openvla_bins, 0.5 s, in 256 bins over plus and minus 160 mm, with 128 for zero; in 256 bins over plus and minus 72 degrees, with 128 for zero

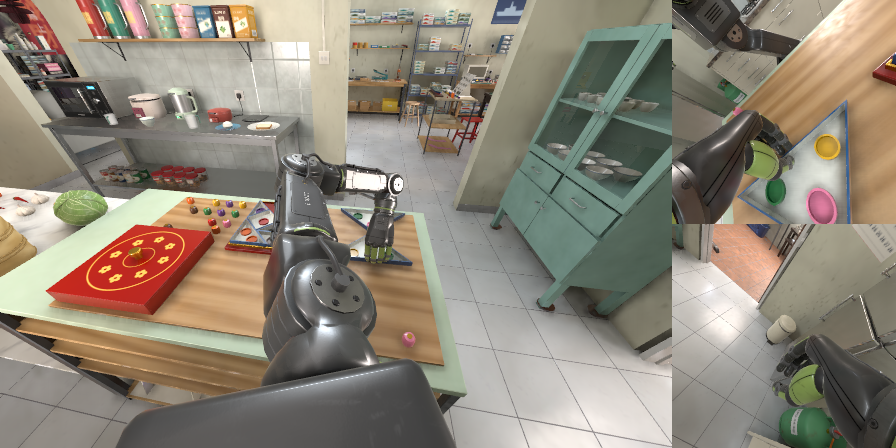R 342 542 -186, 0 79 61, 100 5 -6, 15, tips 15 32 125, 21 62 125, 4 62 125, -12 62 122, -27 64 109. L 107 98 708, -1 79 61, 29 -58 76, 7, tips 15 -35 124, 21 -58 126, 4 -57 126, -13 -58 122, -28 -61 109. Base. Head 80 37. Camera 546, 0 -79 -61

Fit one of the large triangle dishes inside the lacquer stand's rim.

128 128 128 128 128 128 39 128 128 128 128 128 128 128 128 128 128 128 128 128 128 128 128 131 130 128 128 128 1 128 124 128 128 127 128 128 130 128 128 133 128 128 133 128 128 128 128 128 128
